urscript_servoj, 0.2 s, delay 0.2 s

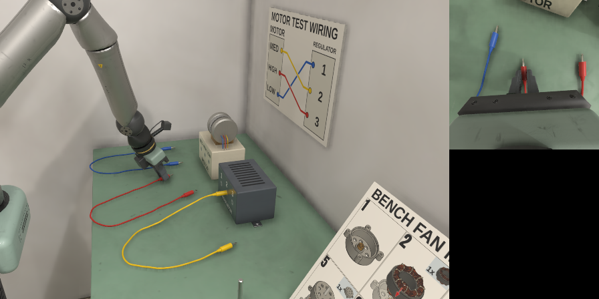R joints 81 39 16 124 46 -11 -52, 243 -462 17, 18 -39 -90, -91 -42 0, 11. Torso joints 545. Camera -796 -330 606, 86 -28 -43, -30 -95 2
servoj([1.4074, 0.6881, 0.2834, 2.1661, 0.8041, -0.1962, -0.9155])
rq_move(230)
set_torso([0.545])

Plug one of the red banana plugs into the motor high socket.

servoj([1.0778, 0.6041, -0.0781, 2.1034, 1.0073, 0.0034, -0.9194])
rq_move(255)
